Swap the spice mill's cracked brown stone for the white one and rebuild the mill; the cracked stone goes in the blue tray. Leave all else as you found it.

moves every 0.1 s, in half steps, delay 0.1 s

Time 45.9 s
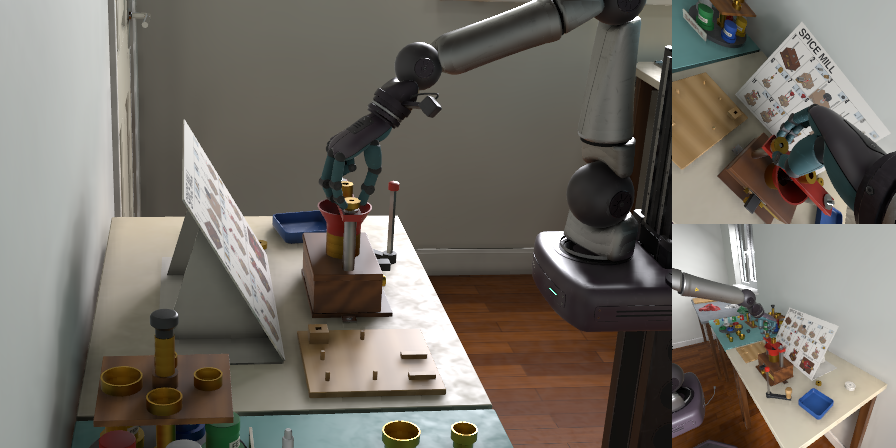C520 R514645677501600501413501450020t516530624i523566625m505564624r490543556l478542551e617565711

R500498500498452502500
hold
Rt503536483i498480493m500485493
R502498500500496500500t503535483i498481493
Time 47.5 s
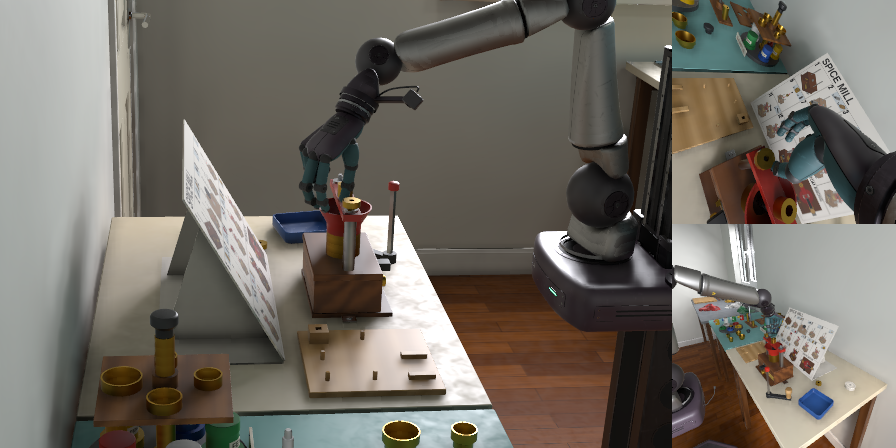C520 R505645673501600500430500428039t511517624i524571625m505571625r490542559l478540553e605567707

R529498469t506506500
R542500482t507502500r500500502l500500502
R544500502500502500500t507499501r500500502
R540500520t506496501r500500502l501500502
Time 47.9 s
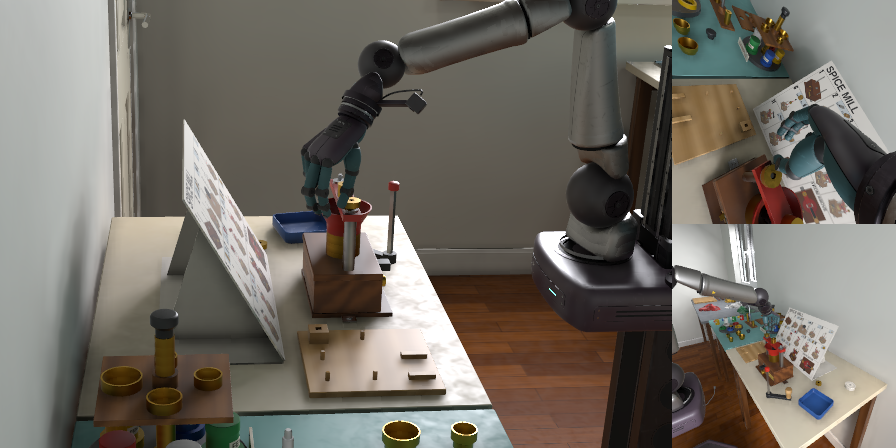C520 R508645668500600500431500428030t513527623i524572625m506572625r490541562l478539557e607567708

R524500537t503494501r500500502
R508498543t500494501l501500501
R488500543t497492501r500499501
R472500535t494493501r500499501
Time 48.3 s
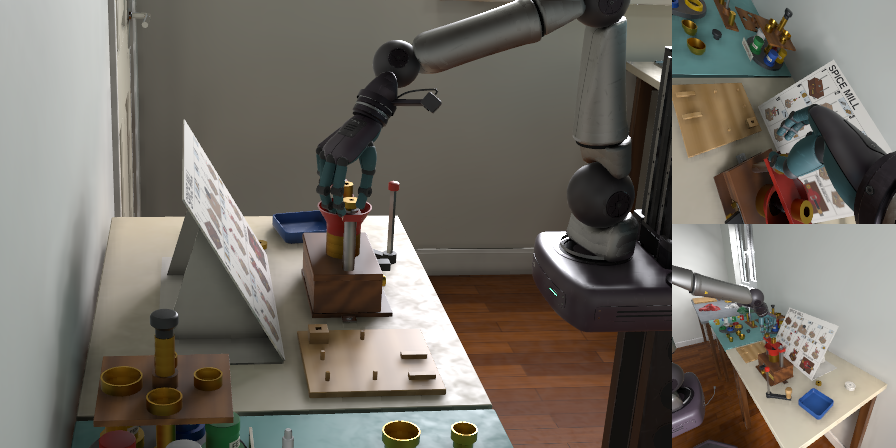C520 R513645671500600500430500428031t522526623i524572625m506572625r490541565l479539559e612566710

R460500520t490495501
R455500504
R464500480t489508499
R477498466t493512499e480506480
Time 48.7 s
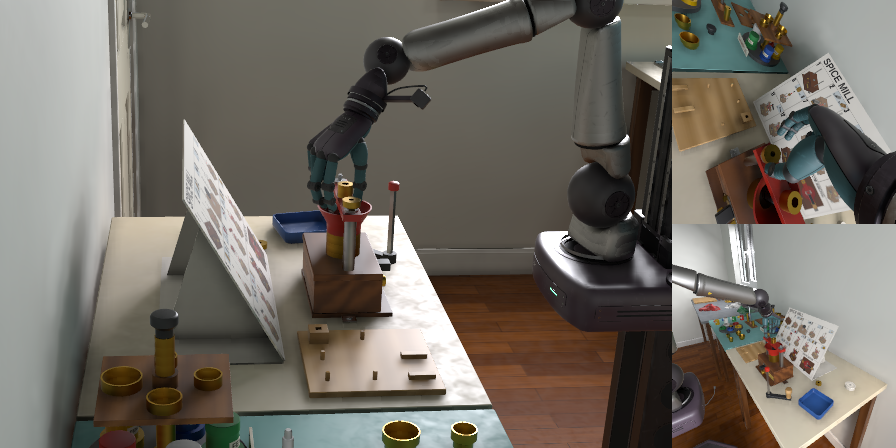C520 R507645675501600500430500429047t515510625i524572625m506572625r490540566l479539559e606567708

R500498458t498513499
R518498462t502511499
R535498475t505507500
R543498490t507503500
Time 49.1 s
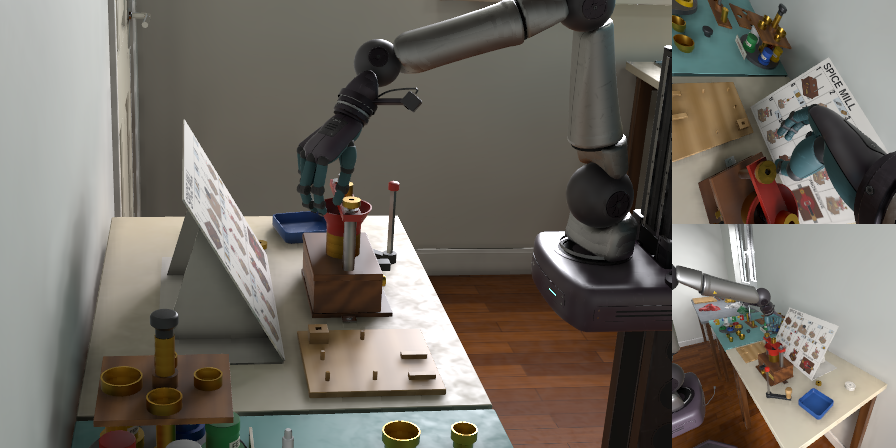C520 R506645669500600500430500428033t507524623i524572625m506572625r490540566l479539559e606567706

R541498510t508499501
R536500526t508495501
R518502540t505491502
R502502544t502487502
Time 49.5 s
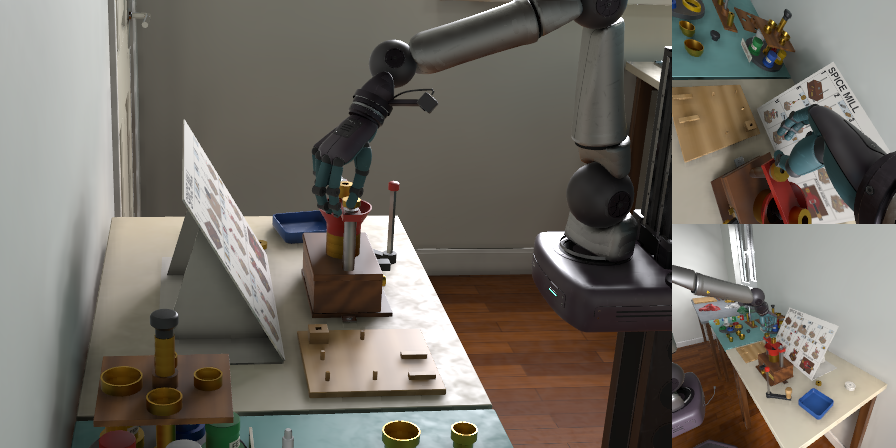C520 R512645669500600500430500428024t516533622i524572625m506572625r490540566l479539559e611566708

R480502540t497485502
R465500531t493485502
R456500516t490488502
R456500498t485497500
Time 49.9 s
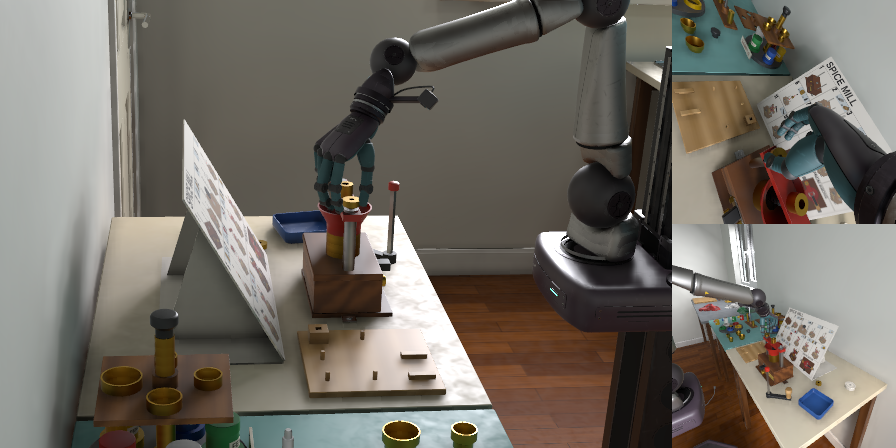C520 R511645674501600500430500428040t528517624i524572625m506572625r490540566l479539559e610566709

R470500475t487507500
R488498461t491512499
R508498459t497514499
R526498464t503514499
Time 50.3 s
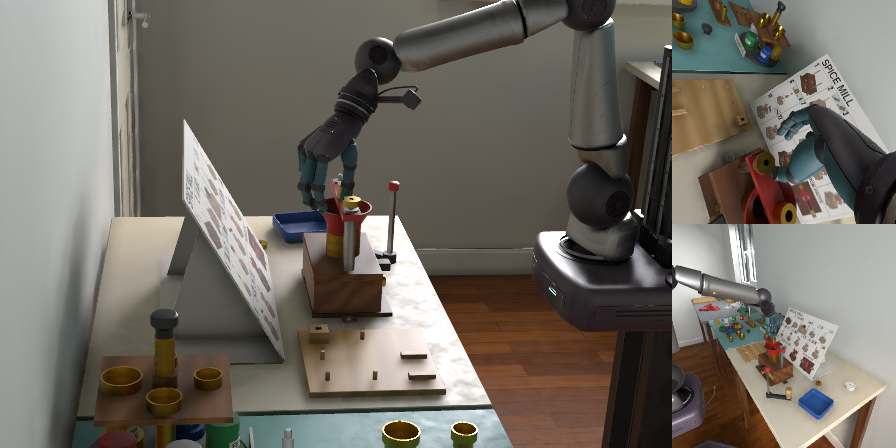C520 R505645672501600500430501429047t508510624i524572625m506572625r490540566l479539559e605567707

R538498480t507511500
R547498497t511506501
R544500519t511499501
R537500536t509494502
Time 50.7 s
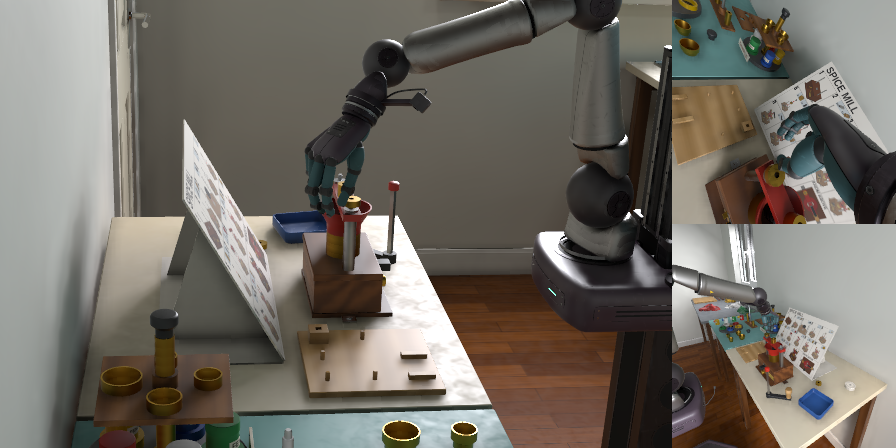C520 R509644668500600500430500428026t509531622i524572625m506572625r490540566l479539559e609566707

R523500551t506490502
R512500556t501487502
R506500545t497487502
Rt494490501
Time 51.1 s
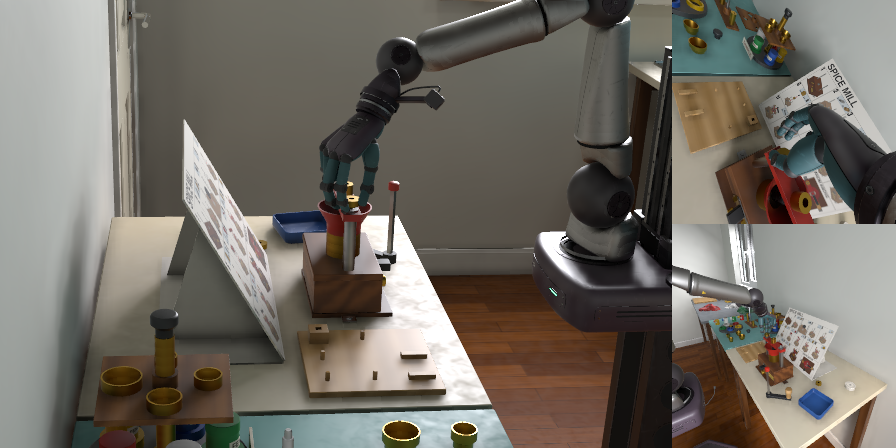C520 R514644673500600500430500428031t522526624i524572625m506572625r490540566l479539559e614565710

Rt496498500
Rt497502500
hold
hold
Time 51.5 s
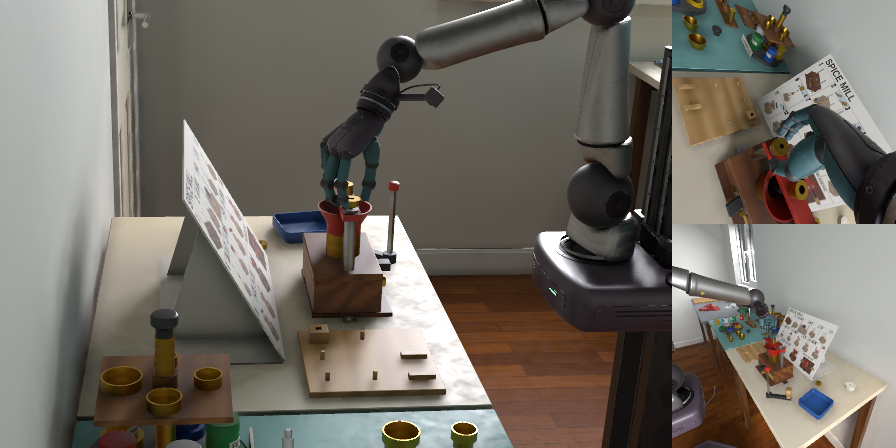C520 R514645677500600500430500429038t516519625i524572625m506572625r490540566l479539559e614565711

hold
R486500501
R470500499
R457500492
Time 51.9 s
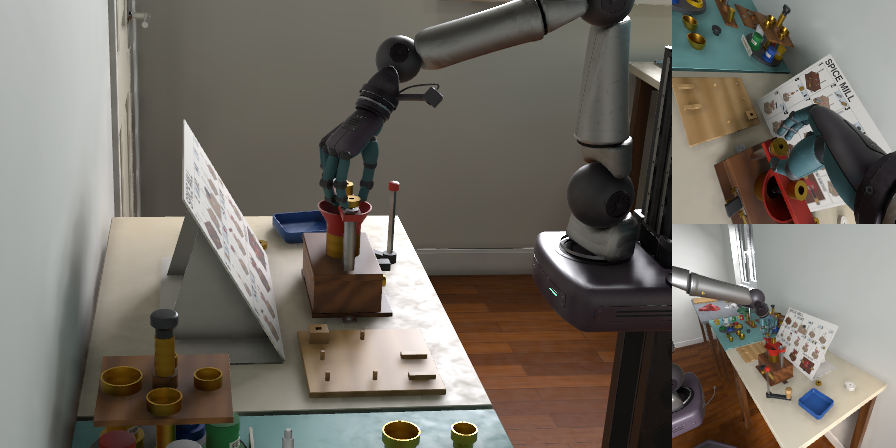C520 R513645677500600500430500429036t515521625i524572625m506572625r490540566l479539559e612566710

R453500483
R463498470t500503499
R476500461t501507499
R498500456t503508499
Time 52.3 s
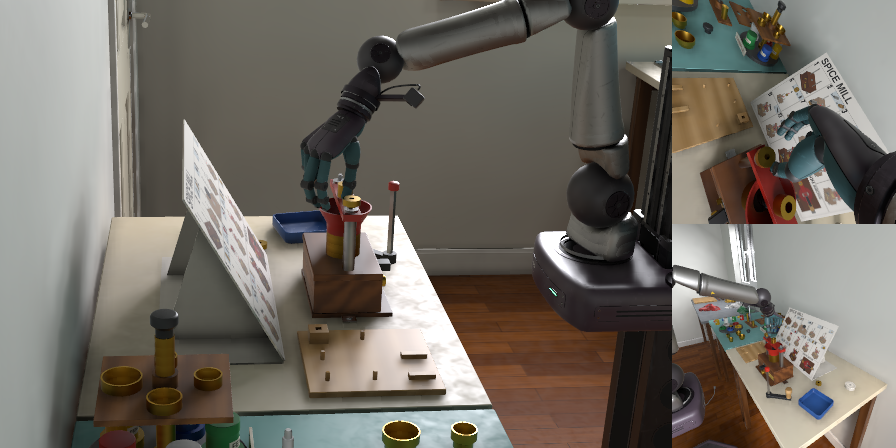C520 R506645674501600500430501429041t512516625i524572625m506572625r490540566l479539559e607567708

R520498458t504507499
R539498474t505503500
R547498493t505499500
R544500519t503496501
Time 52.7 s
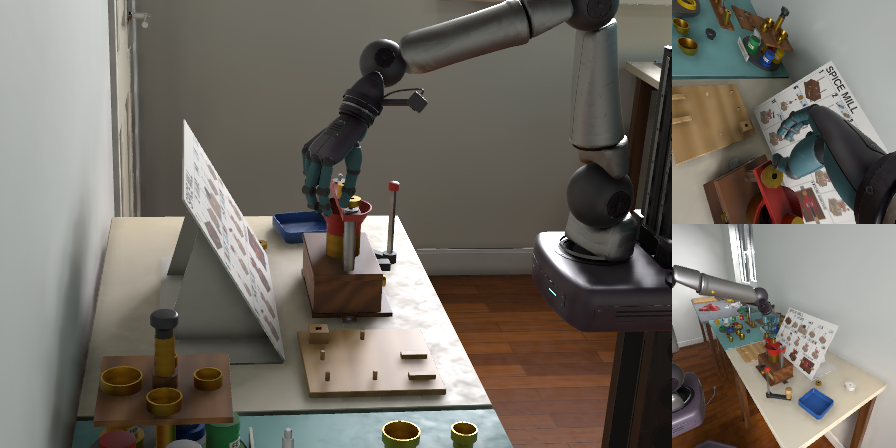C520 R509644668500600500430500429029t517528623i524572625m506572625r490540566l479539559e609566707

R537500536t501495501
R525500549t499493501
R513498554t497494501
R506498541t495495501
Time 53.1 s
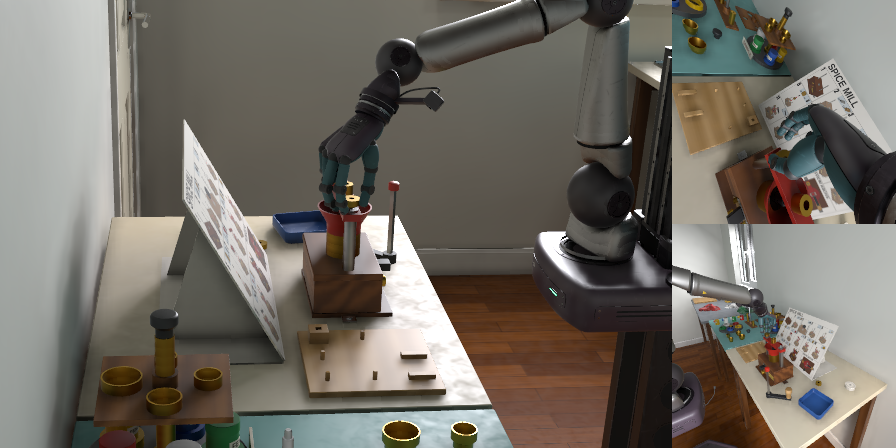C520 R514645673500600500430500429035t520522624i524572625m506572625r490540566l479539559e613566710

R502498522t496499500
Rt498501500
hold
R502498502
hold
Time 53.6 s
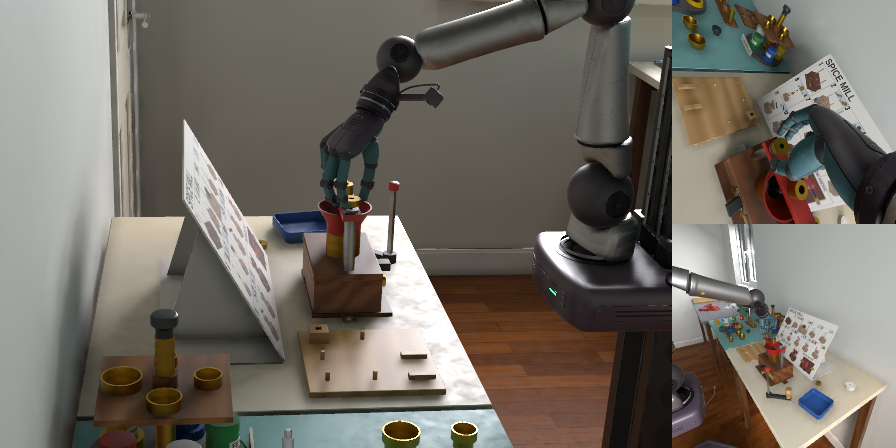C520 R514645677500600500430500429036t515521625i524572625m506572625r490540566l479539559e614565710

Rt500506500i500496500m500495500
hold
Rt500505500i500496500m500495500
Rt500505500i500496500m500495500
Ri500496500
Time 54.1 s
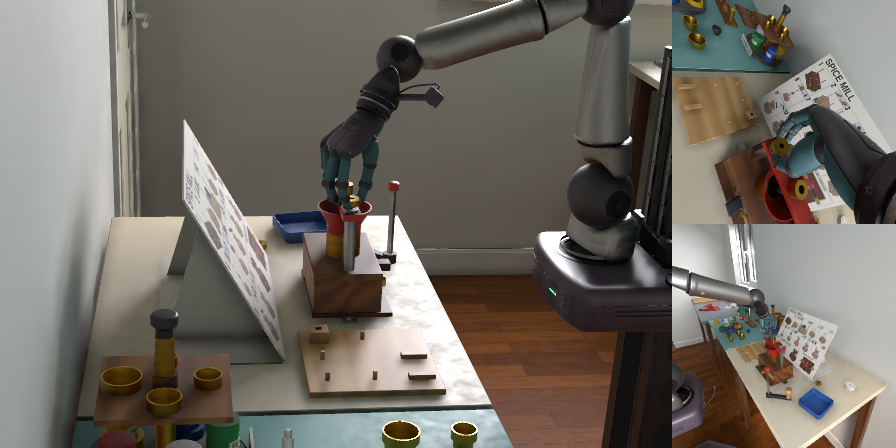C520 R514645677500600500430500429026t515526625i524568625m506567625r490540566l479539559e614565711

Rt501508498i499497500m500496499
Rt503527490i498489497m499488495r500500498l500500498
Rt505542479i497481492m499481490r500500497
Rt504538481l501500497
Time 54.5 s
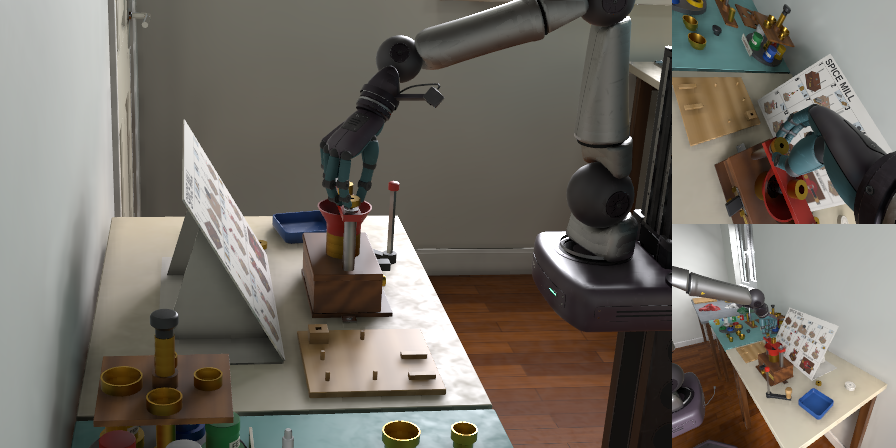C520 R514645677500600500430500429021t516530624i524566625m506565625r490540565l479539558e614565711

Rt504536484i497480493m500481492r500500497
Rt503534485i497481494m500483493r500500497l501501498
R502496500t503532486i498482494l500500498
R502494500t503528489i498486495m499486494r500500497l500500498
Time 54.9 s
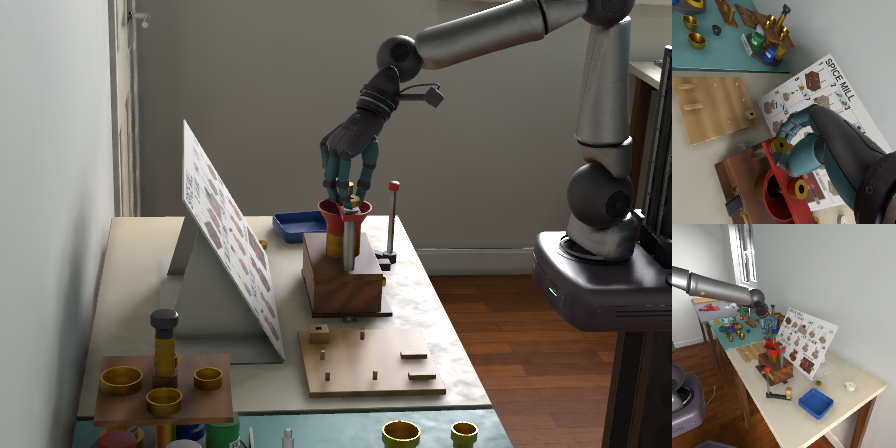C520 R514645677500600500430500429020t515530624i524565625m507565625r490540561l479540555e614565711

R502492500t502522493i498489497m499489496l500500498
R502492500t502518495i498491498m499491497r500501497l500501498
Rt502515495i499493498m499492497l500501498
Rt501513496i499494498m499493497r500501498l500501498
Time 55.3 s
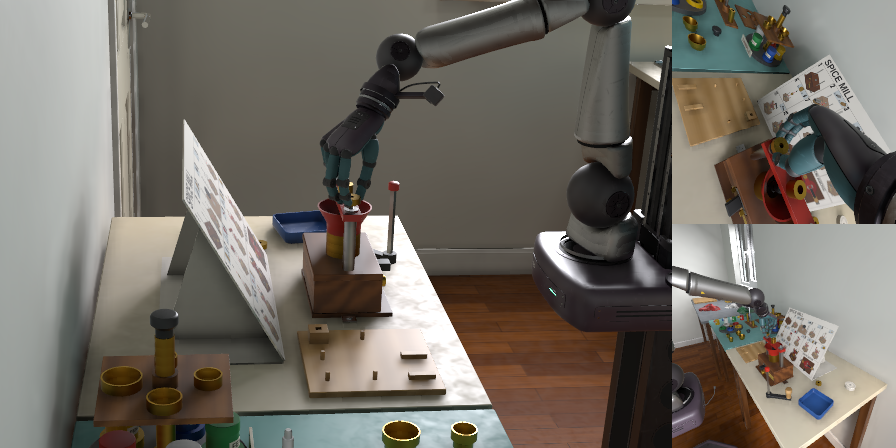C520 R514644677500600500430500429021t515529624i524566625m506565625r490541558l479541552e614565711

R502498502t501512497m500494498r500501498
Rt502516495i499492498m500492497l500501499
Rt503524491i498488496m500488495r499502499
R502498502
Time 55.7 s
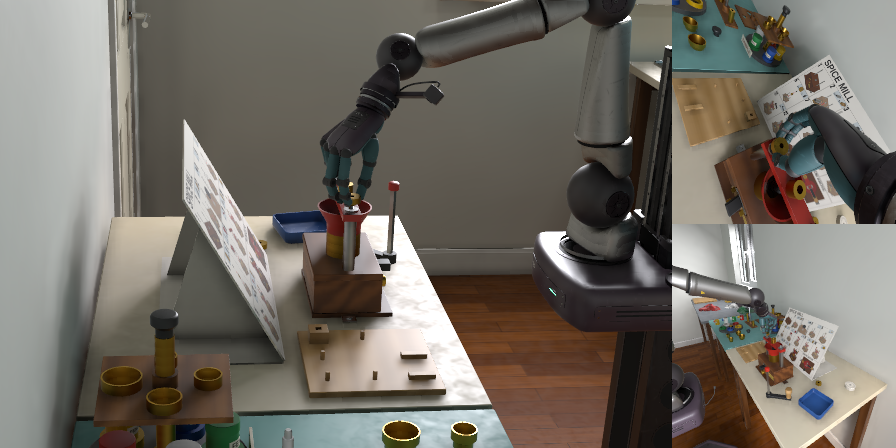C520 R514644677500600500430500429021t515529624i524565625m506565625r490542556l478541551e614565711

R502496502t502521493i498489497m499490496
R502492502t502519494i499490497
R502482502t501518495i499491498m500491497
R502474500t501514496i499492498m500493497
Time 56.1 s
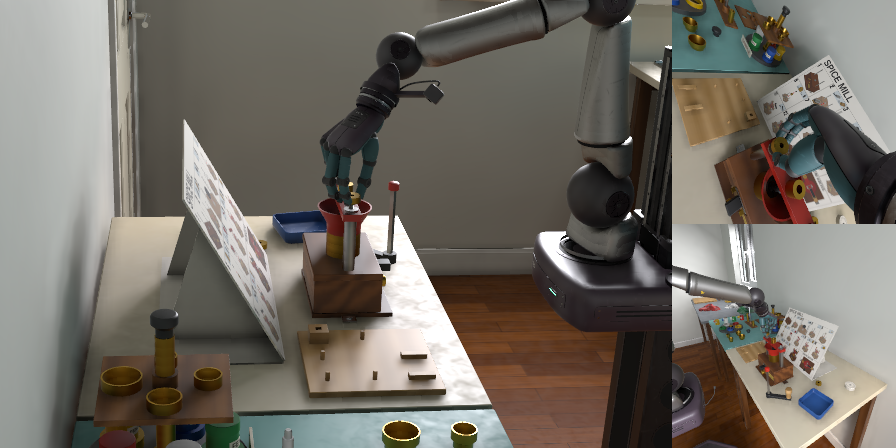C520 R514643677500600500430500429021t515529624i524566625m506565625r490543556l478542551e614565711

R501476490500504500500t501513497i498493498m500494498
R498484476500508502500t501513497
R495506453500516500500t501514496
R493526433500522500500t501516495i499492498m500493497
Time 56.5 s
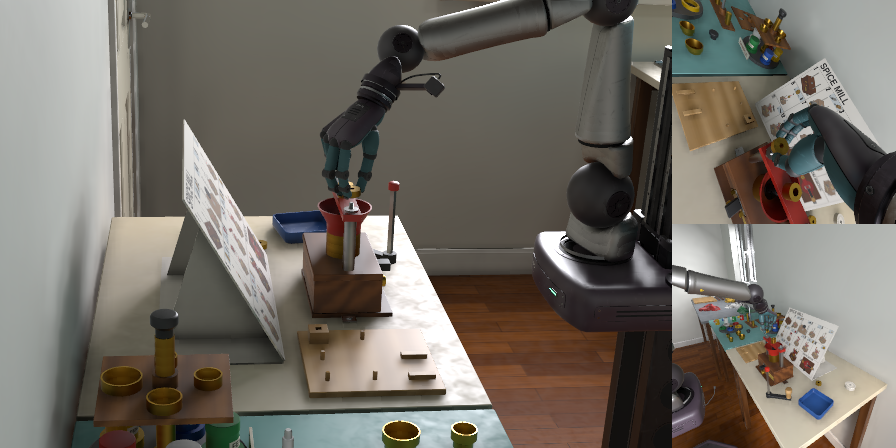C520 R514640674500600500428500431022t515528624i523565625m506565625r490543556l478542551e615565711

R491548413500530500500t501518495m500492497
R488562398500534500500i499491498
R487572390500538502500
R487576388500538502500e460518422
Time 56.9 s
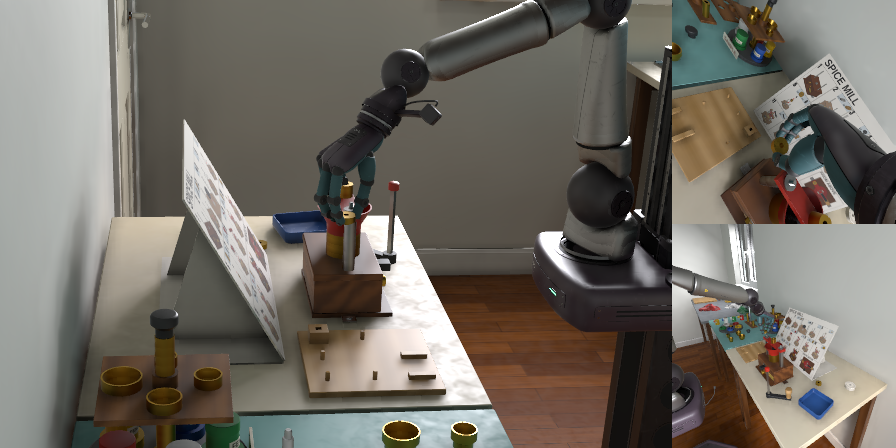C520 R512650658501600501416501446021t515529624i524566625m506565625r490543556l478542551e610566705

R487578390500538502500e466524402
R489578392498536502500
R489582394498536502500
R488586398498536502500
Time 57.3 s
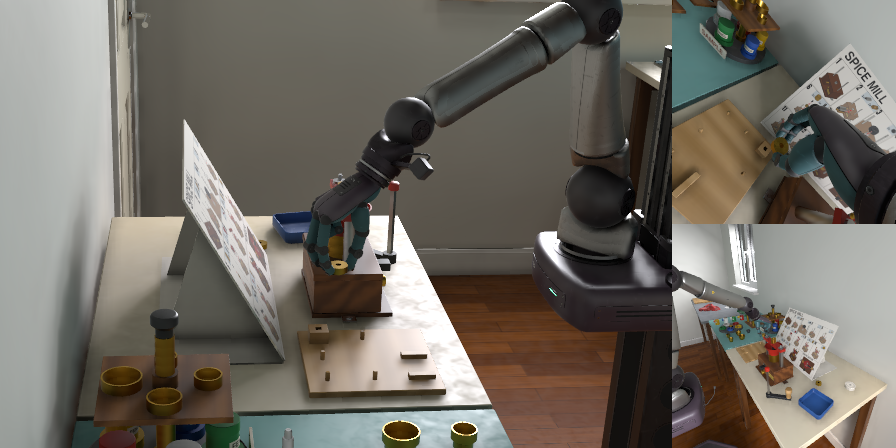C520 R510661641501600500407501463021t515529624i524566626m506565625r490543556l478542551e605569693

R490592404500534500500
R491594413500532502500
R493592433500524502500
R497584453500518502500
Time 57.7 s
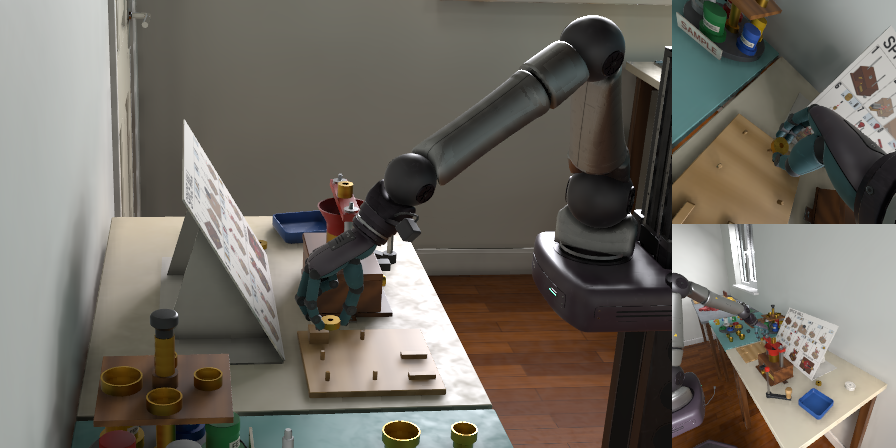C520 R507679624500600500402500483021t515529624i524566626m506565625r490543556l478542551e602582666

R498562476
R501540490
R500522500
R502514502
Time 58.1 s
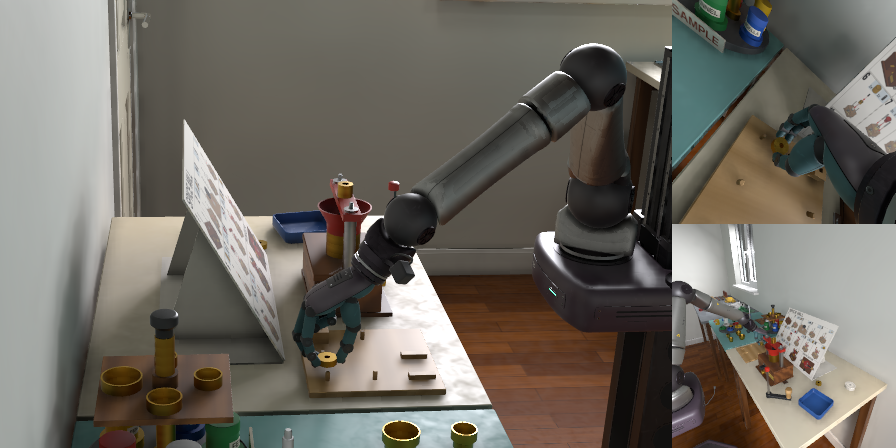C520 R507688620500600500401500487021t515529624i524566626m506565625r490543556l478542551e601588659

R502508502
R502504502
hold
hold
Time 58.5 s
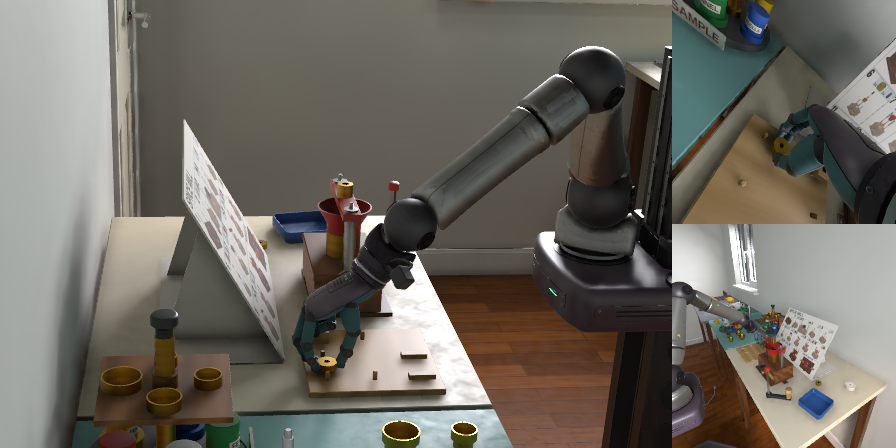C520 R507689620500600500401500487021t515529624i524565626m506565625r490543556l478542551e601589659

Rt501508498i499496499m500496499
R502498502t499500500i500500501m500499500
R502494502t500498500i500502500m500502500
R502490502t500496500i500504500m500504500
R502480502t500490500i500510499m500511500r500499502l500499501
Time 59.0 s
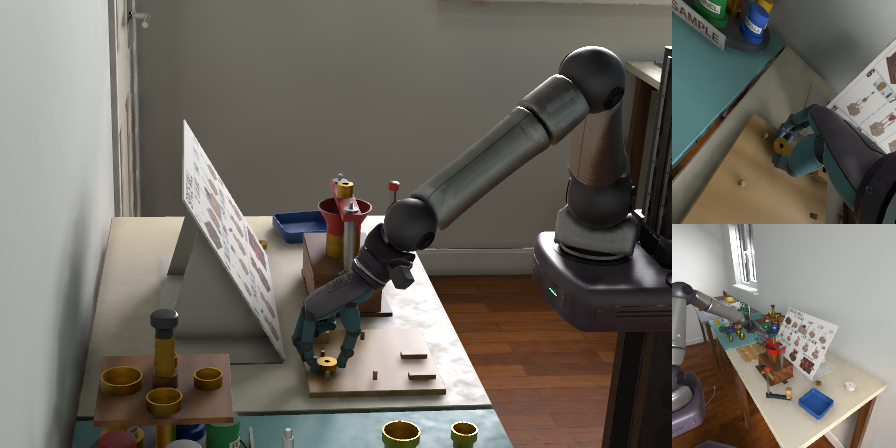C520 R507689620500600500401500487024t514527625i524566626m506566625r490543556l478542551e601588659

R502466504t501483500i500517500m500517500r500500504l501497503
R503440514t501486500i500513500r500499503l500499504
R503416528r500498506l501499503
R505398553t500498500m500502500l500501504
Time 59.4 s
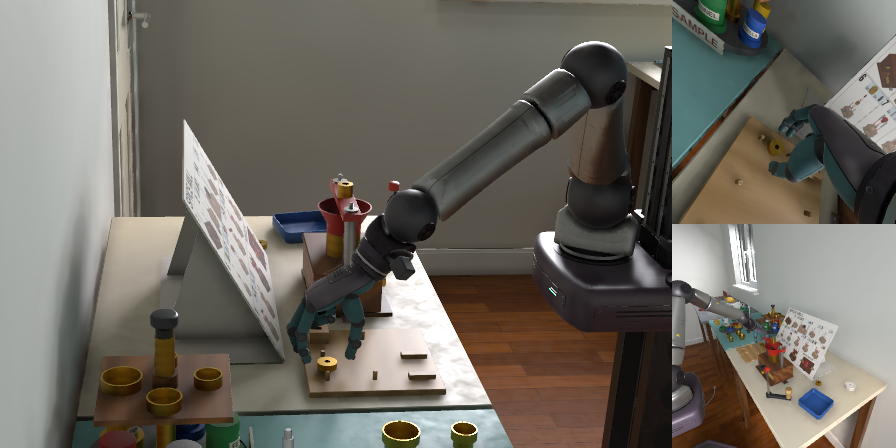C520 R507684621500600500401500487054t515512625i524582626m506581625r490542559l478540554e602586661

R504394575r500500503l501499504
R506398595r500500502l501499504
R509406607r500500502
R509412613
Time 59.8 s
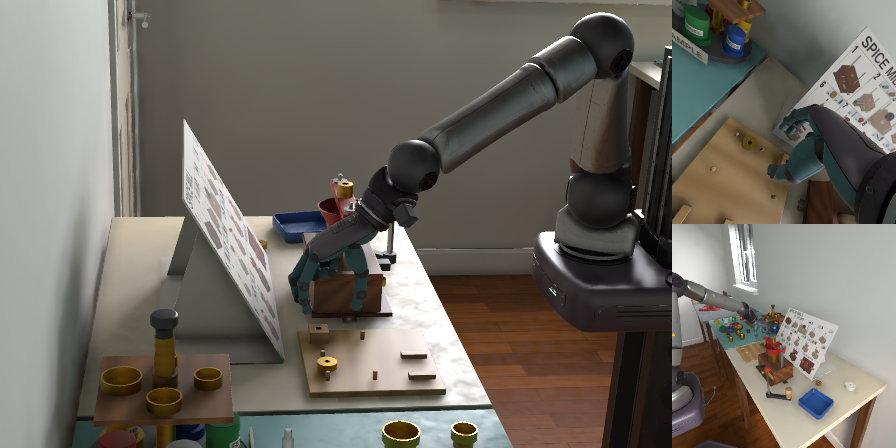C520 R507668631500600500401500487058t515510625i524583626m506584625r490541564l479539558e606577673

R510418618r500500501
R508422619
R510428622
R510430624
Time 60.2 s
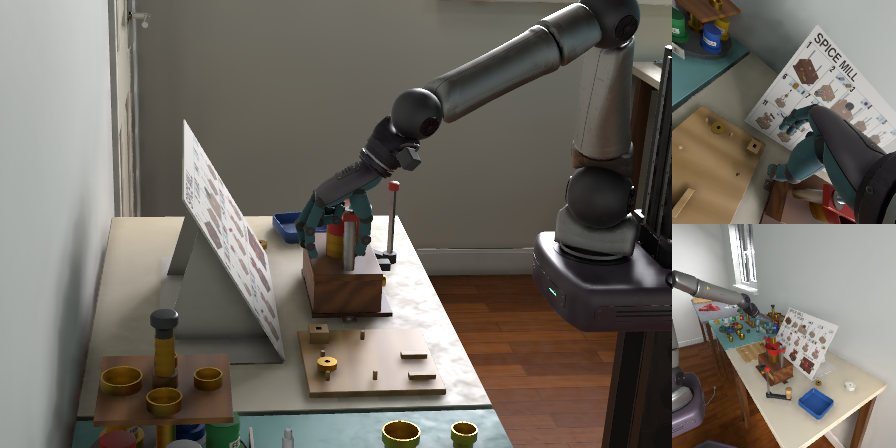C520 R509654650500600500401500487058t515510625i524583626m506584625r490540566l479539560e611569690

R511432626
R511436628
R511440628
R510452624
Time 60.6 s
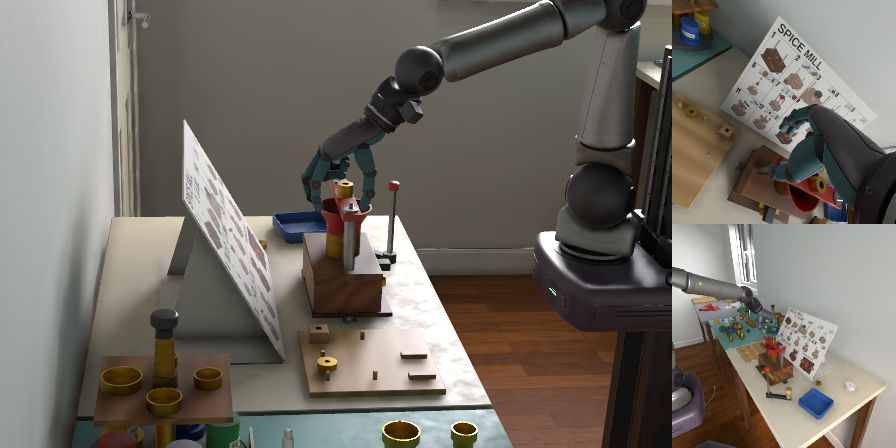C520 R510642671500600500401500487058t515510625i524583626m506584625r490540566l479539560e618565705

R509468613
R507492591
R505516565
R504540537
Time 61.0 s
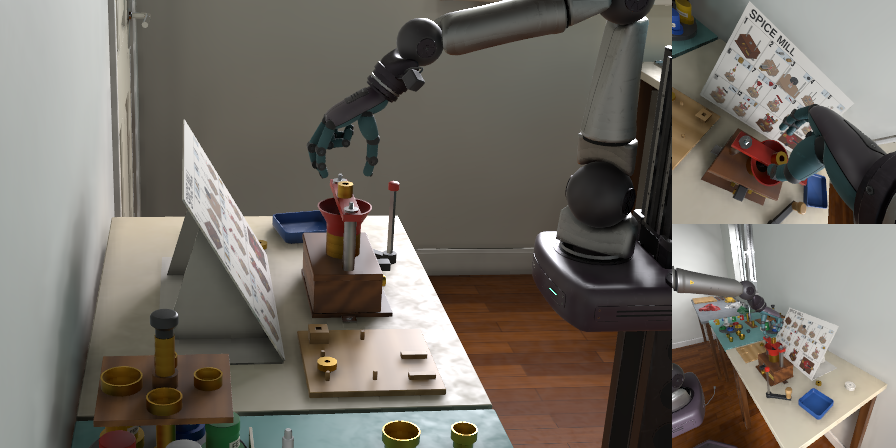C520 R512636690500600500401500487058t515510625i524583626m506584625r490540566l479539560e623565714

R502552516
R501544506
R502528502
hold
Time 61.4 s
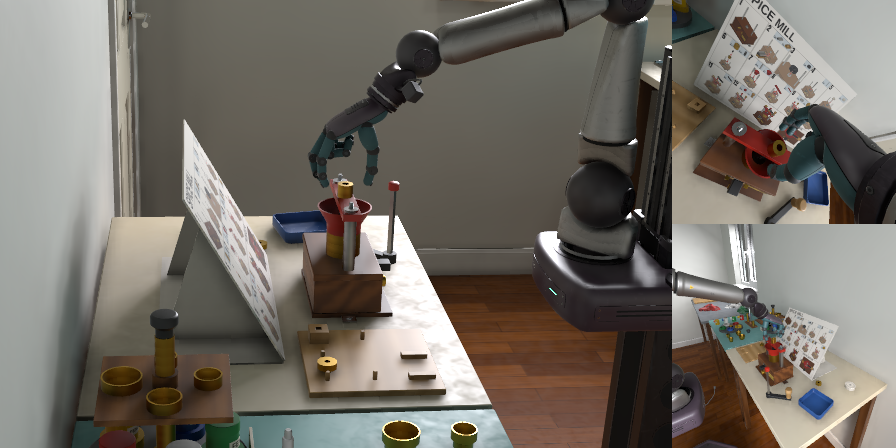C520 R512643694500600500401500487058t515510625i524583626m506584625r490540566l479539560e622565713

hold
hold
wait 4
R500516502t500511500i500489500m500488500
R500532502
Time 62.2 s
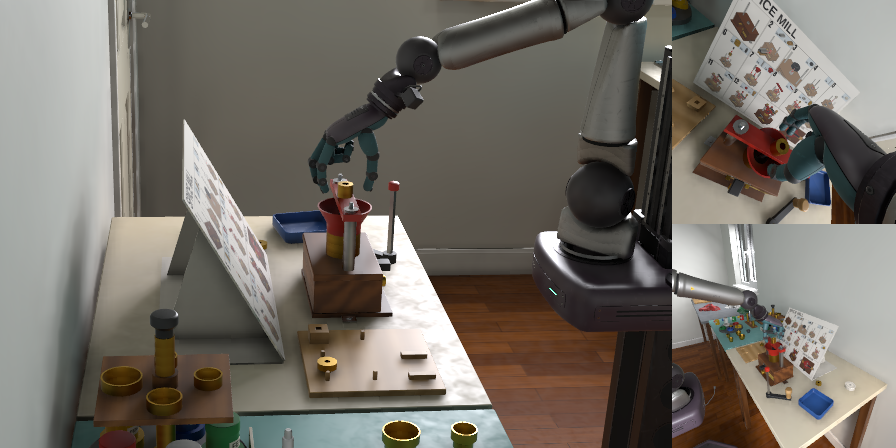C520 R512645694500600500401500487058t515510625i524583626m506583625r490540566l479539560e622565712

R502536502t500511500i500488500m500488500
R502526502t500511500i500491500m500489500
R502512502t500509500m500495500
Rt500505500i500494500m500495500
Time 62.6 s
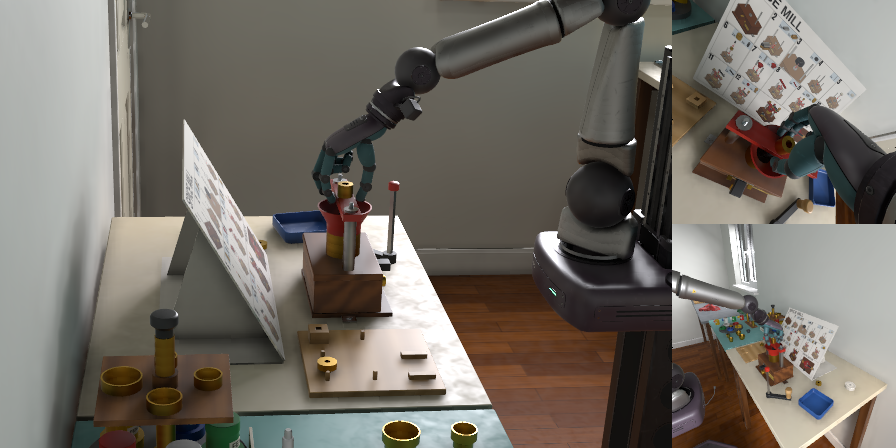C520 R512650694500600500401500487028t515525625i524568626m506568626r490540566l479539560e620565710

Rt501508498i499494499m500495498
Rt502525491i498487496m500486495r500500498l500501498
Rt504538483i497481493m499481491r500500497l501500497
Rt503533487i498484494m499484493l501500497
Rt503530488r500500497l501500497
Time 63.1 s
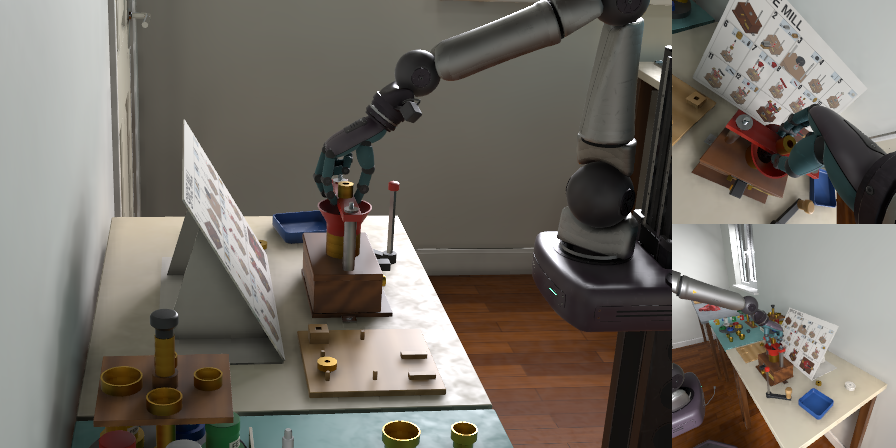C520 R512650694500600500401500487024t515527624i524566626m506566625r490540564l479539558e620565710

Rt503529489i498485495m500485494r500500497
R502498502t503526491i498487496m500487495l500500498
R502496502t502524492i498488496r500501497l500500498
R502490502t502523492m499488495l500501498
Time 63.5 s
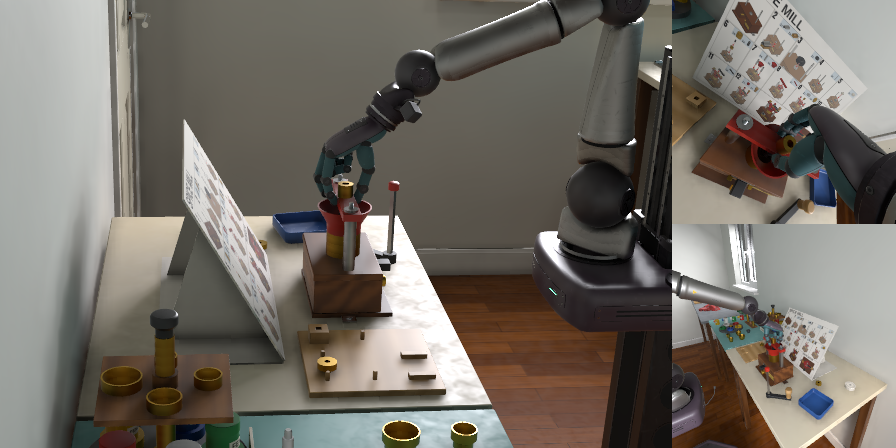C520 R512650694500600500401500487024t515527624i523566625m507566625r490540561l479539555e620565710

R502482502t502522493i499489497m499489496r500501497l500501498
R502474502l500501498
R502468500t502524492i499488496m500488495r500501498
R500466500l500501499
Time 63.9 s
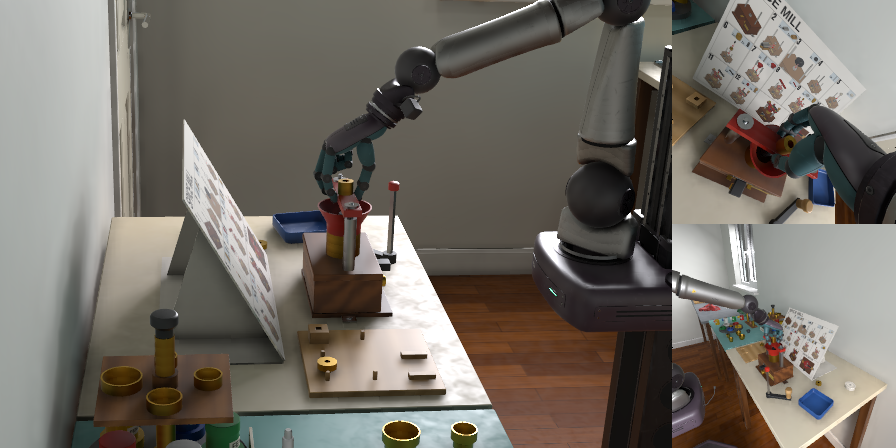C520 R512648695500600500401500487024t515527624i524566626m506566626r490541557l478540552e621565711

R500466500r500501499
R500466502t502526491i498487496m499487494r499501499l500501499
R502464502t503527490i498486496m499486494
R502466502t503528490
